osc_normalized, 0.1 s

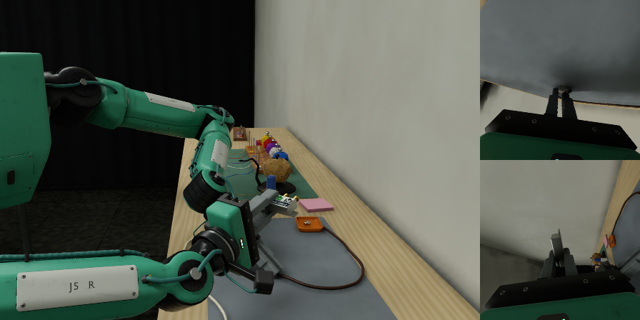R 603 291 192, 1 97 26, 0 26 -97, 16. L 551 378 17, 76 13 -64, -17 99 0, 9. Camera 991 -253 441, -62 74 -26, 77 64 0

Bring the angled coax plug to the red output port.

[0.000, 0.000, 0.000, 0.000, 0.000, 0.000, 1.00, 0.000, 0.001, 0.029, 0.000, 0.000, 0.000, 1.00]
